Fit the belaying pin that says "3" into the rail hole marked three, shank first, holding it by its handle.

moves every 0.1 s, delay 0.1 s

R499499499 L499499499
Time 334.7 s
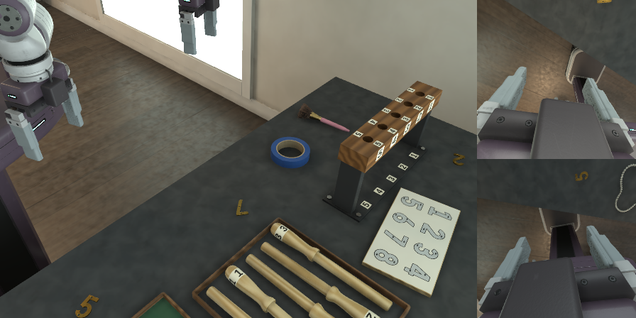C542 R422617394501600500461500408094e368519377 L478615481499600500461500408094e420523467

B502502500
B508508500
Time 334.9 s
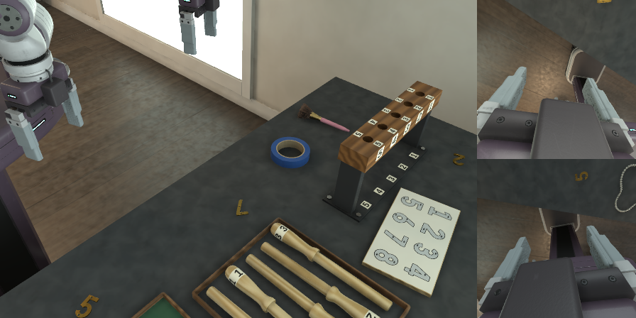C542 R422617394501600500461500408094e368519377 L478615481499600500461500408094e420523467

B516516500
B523524500
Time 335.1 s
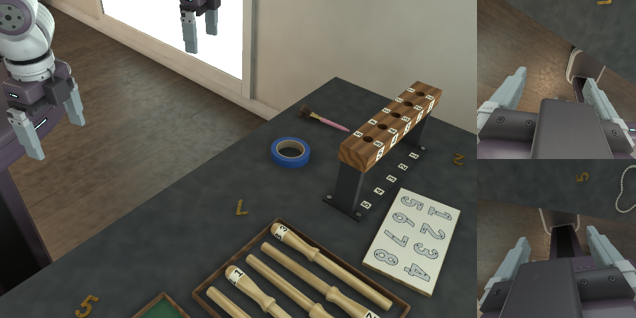C542 R425616395501600500461500408094e372519379 L481614482500600500461500408094e424523468

R504501502 L504502502 B530531500
B537537500
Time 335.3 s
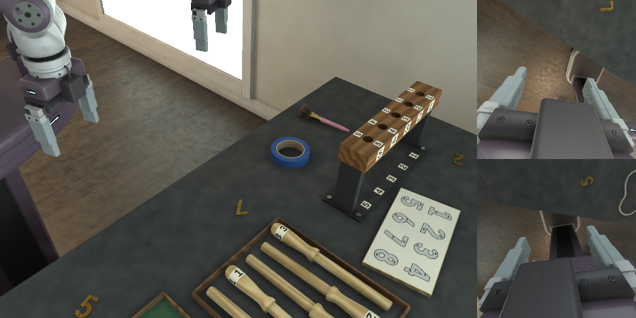C542 R433617398501600500461500408094e380519382 L489614486500600500461500408094e432523472

B542542500
B545546500
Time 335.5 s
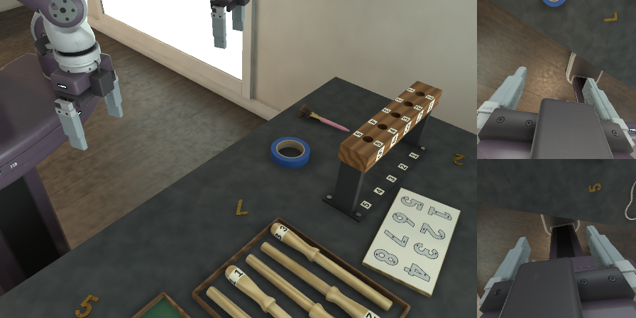C542 R445617403501600500461500408094e391519387 L501614490500600500461500408094e443523476

B548549500
B549550500
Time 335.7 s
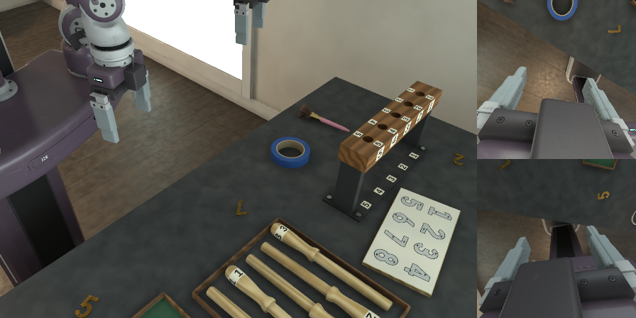C542 R455617407501600500461500408094e397519389 L511614494499600500461500408094e449523479

B549549500
B547548500
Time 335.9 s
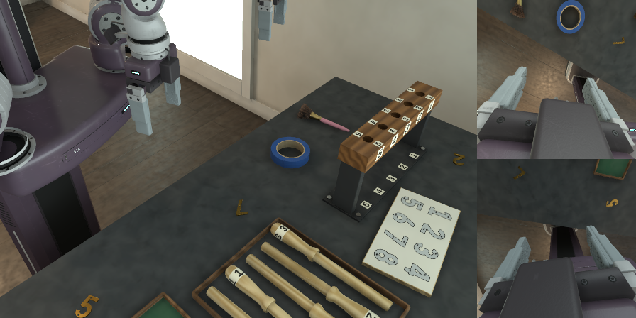C542 R468617413501600500461500408094e411519395 L524615500499600500461500408094e463523485

B544544500
B539539500
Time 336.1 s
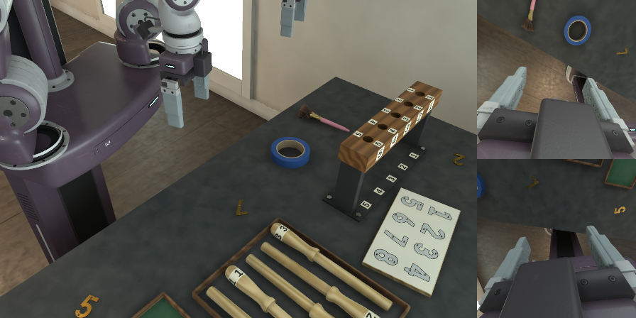C542 R485617420500600500461500408094e430519403 L541615507499600500461500408094e482523493

B533534500
B526527500
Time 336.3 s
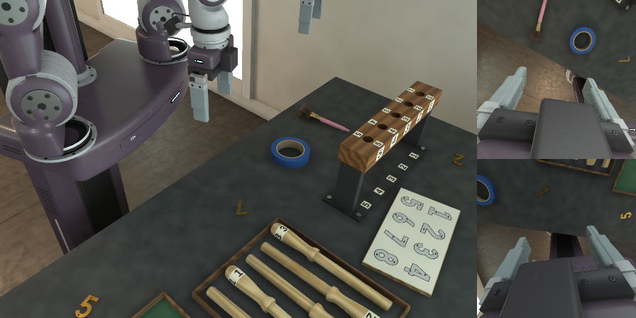C542 R494617424500600500461500408094e439519407 L550615511499600500461500408094e491523496

B519520500
B511511500
